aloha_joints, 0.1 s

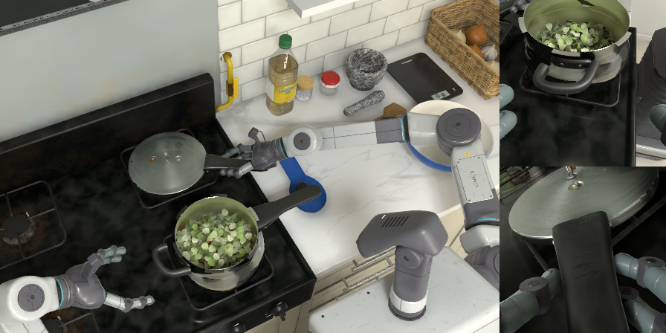R joints 119 29 -118 89 -28 11 -124, 696 101 52, 38 80 -46, 79 -54 -28, 27, tips 0 -23 145, 12 31 146, -12 12 142. L joints 24 70 33 93 -54 115 -146, 422 447 210, 12 -78 -62, -99 -16 0, 108, tips 0 63 146, 12 -62 147, -12 -62 147. Torso joints 147. Camera -85 452 1214, 52 -28 -80, -46 -89 2
[0.420, 1.214, 0.578, 1.621, -0.945, 2.005, -2.556, 0.85, 0.000, 0.063, 0.146, 0.012, -0.062, 0.147, -0.012, -0.062, 0.147, 2.084, 0.501, -2.062, 1.561, -0.487, 0.190, -2.167, 0.21, 0.000, -0.023, 0.145, 0.012, 0.031, 0.146, -0.012, 0.012, 0.142, 0.147]

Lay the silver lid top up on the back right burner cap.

[0.420, 1.214, 0.579, 1.621, -0.945, 2.006, -2.556, 0.86, 0.000, 0.063, 0.146, 0.012, -0.062, 0.146, -0.012, -0.062, 0.147, 2.098, 0.487, -2.084, 1.553, -0.491, 0.193, -2.155, 0.09, 0.000, 0.001, 0.135, 0.012, -0.002, 0.134, -0.012, 0.009, 0.140, 0.147]
